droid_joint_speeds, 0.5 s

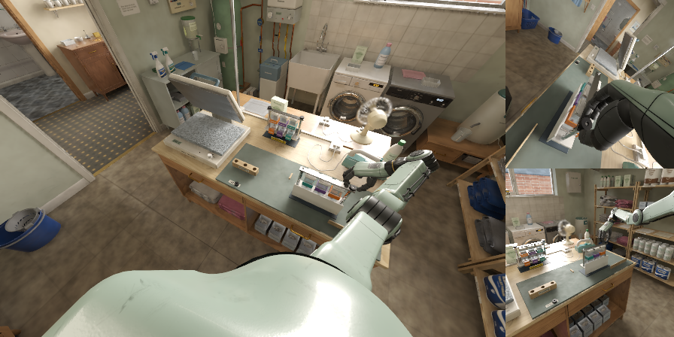R joints 20 57 36 37 -103 -101, 730 -117 255, 0 1 -100, 5 100 1, 33, tips 19 30 149, 31 82 150, 8 82 150, -13 48 80. Torso joints 830. Base. Camera 95 40 944, 54 33 -78, 53 -85 0

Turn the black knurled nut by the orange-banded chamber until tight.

[0.00, -0.03, 0.05, 0.01, 0.02, 0.05, 0.80, 0.000, 0.010, 0.000, -0.001, -0.014, 0.000, 0.000, -0.011, 0.000, 0.000, 0.000, 0.000, 0.000, 0.000, 0.000, 0.000]
